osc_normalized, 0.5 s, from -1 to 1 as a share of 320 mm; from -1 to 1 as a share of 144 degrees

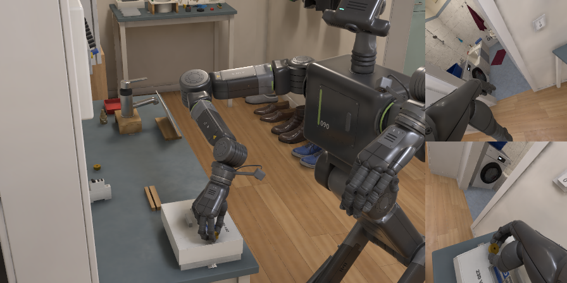R 455 -20 90, -1 0 -100, 90 43 -1, 17, tips 15 31 124, 24 62 125, 6 62 125, -10 43 56, -22 42 51. L 410 445 447, 0 0 -100, -100 0 0, 96, tips 15 12 123, 21 -106 124, 4 -106 125, -13 -107 122, -28 -104 102. Base. Camera 1104 1034 991, -47 -76 -45, -86 52 1

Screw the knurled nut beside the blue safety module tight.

[-0.001, 0.002, -0.002, -0.002, 0.000, -0.435, 0.96, 0.001, 0.004, 0.000, 0.000, -0.001, 0.000, 0.001, -0.004, 0.000, 0.000, 0.000, 0.000, 0.000, 0.000, 0.000, -0.001, 0.001, 0.000, 0.000, 0.000, 0.000, -1.00, 0.000, 0.000, 0.000, 0.000, 0.000, 0.000, 0.000, 0.000, 0.000, 0.000, 0.000, 0.000, 0.000, 0.000, 0.000, 0.000, 0.000, 0.000]
